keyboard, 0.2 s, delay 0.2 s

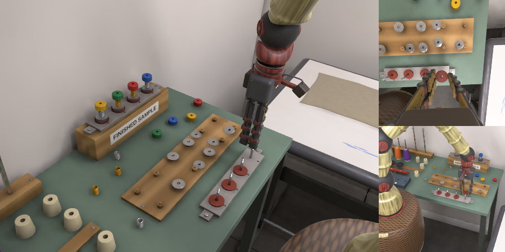R 199 542 691, 0 100 0, 54 0 84, 34. Camera 623, 4 60 80, 100 -7 0

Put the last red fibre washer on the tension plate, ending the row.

> x6
